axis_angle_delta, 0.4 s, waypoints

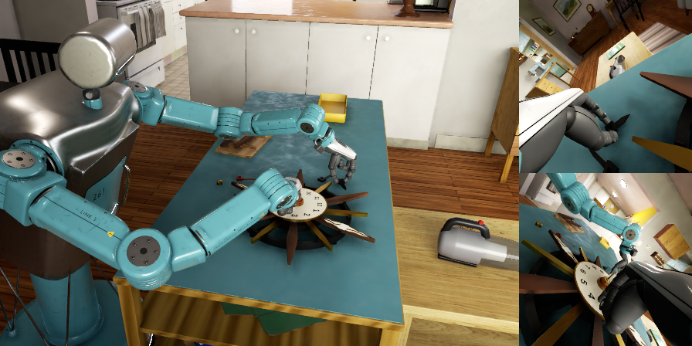R 658 56 56, 7 32 -95, 17 93 33, 0, tips 21 44 81, 16 52 125, 6 43 74. L 775 334 15, 0 0 -100, -91 -42 0, 6, tips 15 -32 124, 15 -62 125, 7 -46 63. Base. Camera 771 -873 655, -18 87 -47, 98 21 1

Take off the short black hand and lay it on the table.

right position: 0.0 0.0 -1.4; rotation: -0.93 0.37 0.07 1.2; thumb: 0.1 0.1 0.1; index: 0.0 -0.9 -0.3; middle: 0.0 0.1 0.1
left position: 0.1 0.0 -0.2; rotation: -0.12 0.99 0.07 0.2; gripper: 1.1; thumb: 0.0 0.4 0.0; index: 0.0 -0.3 0.0; middle: 0.0 0.0 0.0
base: 0.0 0.0 0.0
